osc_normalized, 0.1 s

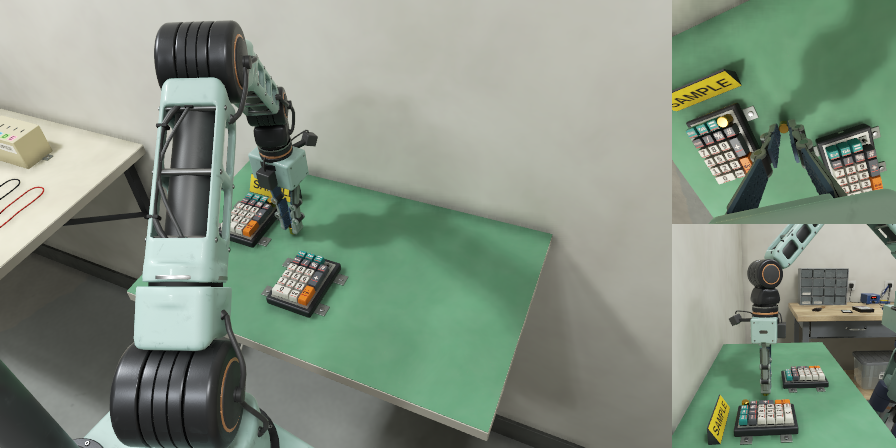R 522 290 42, 1 1 -100, 3 -100 -1, 16. Base. Camera -106 -338 847, 57 46 -69, 55 -83 -10

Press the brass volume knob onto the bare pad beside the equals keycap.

[-0.042, -0.102, 0.070, 0.000, 0.000, 0.000, 0.80, 0.000, 0.000, 0.000]
